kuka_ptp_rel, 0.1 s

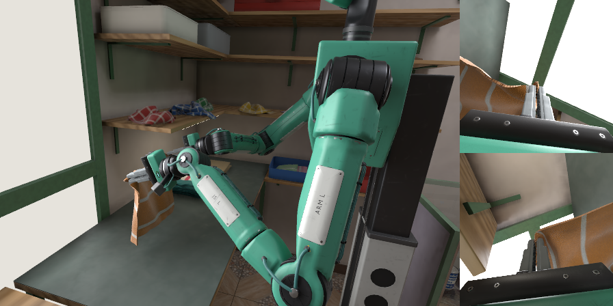R joints 42 17 -71 108 -21 -81 -12, 625 18 1101, 94 5 -34, -34 8 -94, 3. L joints 4 23 -15 122 -6 -55 -53, 615 252 1096, 94 0 -35, 35 12 93, 4. Torso joints 824. Base. Camera 145 830 1387, 28 -92 -28, -95 -31 5

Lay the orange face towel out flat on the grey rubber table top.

R: PTP_REL {A1 0.31, A2 -1.20, A3 -0.65, A4 -3.89, A5 -2.58, A6 2.47, A7 2.09}
R: GRIP(3.6)
L: PTP_REL {A1 0.45, A2 -0.32, A3 0.52, A4 -3.28, A5 -1.09, A6 4.49, A7 0.62}
